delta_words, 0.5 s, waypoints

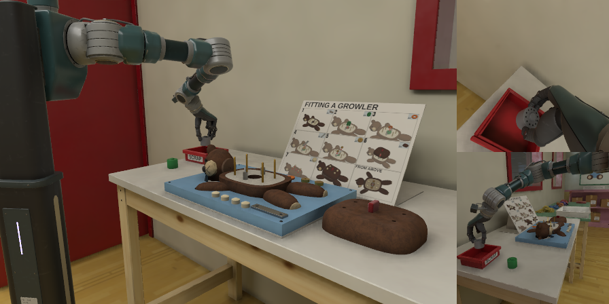R -106 238 1497, 0 100 -1, 71 0 70, 38, tips 16 19 124, 23 71 126, 7 72 126, -10 43 56, -22 41 51. Base. Camera 308, 0 20 98, 100 2 0

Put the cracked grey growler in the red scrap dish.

R down 53 away 1 tipnear 1 tipright 2 close 15t500511498i499495499m500495499r500500500l501499501 B500500500
